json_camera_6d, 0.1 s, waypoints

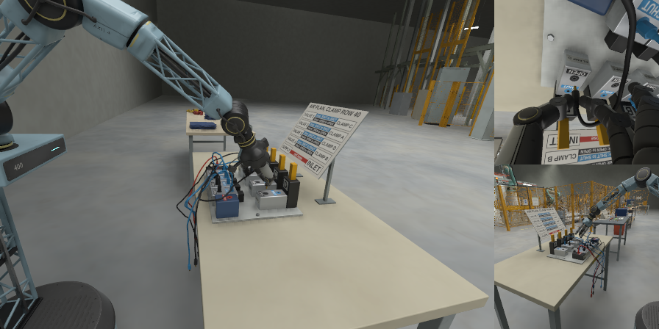R 70 53 847, 38 69 61, -50 -40 76, 6, tips 0 -16 175, 30 96 176, 0 13 178, -30 95 176. Base. Camera 1309, 5 -94 -32
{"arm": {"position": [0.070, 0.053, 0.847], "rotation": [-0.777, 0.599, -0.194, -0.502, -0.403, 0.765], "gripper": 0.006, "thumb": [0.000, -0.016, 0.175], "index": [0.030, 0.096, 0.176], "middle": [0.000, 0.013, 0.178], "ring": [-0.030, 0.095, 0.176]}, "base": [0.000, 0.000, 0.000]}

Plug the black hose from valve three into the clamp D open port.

{"arm": {"position": [0.070, 0.052, 0.845], "rotation": [-0.782, 0.590, -0.200, -0.500, -0.402, 0.767], "gripper": 0.000, "thumb": [0.000, 0.014, 0.158], "index": [0.030, 0.096, 0.176], "middle": [0.000, -0.034, 0.146], "ring": [-0.030, 0.095, 0.176]}, "base": [0.000, 0.000, 0.000]}
